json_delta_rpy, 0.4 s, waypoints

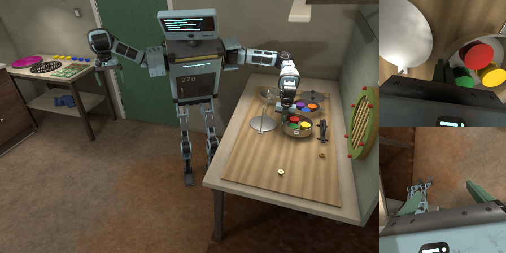R 379 -484 428, 0 0 -100, 0 -100 0, 110. L 459 471 65, -1 -1 -100, 49 87 -2, 3. Base. Camera 1635 -206 973, -81 7 -58, 14 99 -7

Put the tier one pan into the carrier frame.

{"right": {"position": {"x": -0.7, "y": -0.7, "z": -0.1}}, "left": {"position": {"x": -46.8, "y": -66.8, "z": 139.7}, "rotation": {"roll": 0.7, "pitch": -0.6, "yaw": 0.0}, "grip": 0.00}}
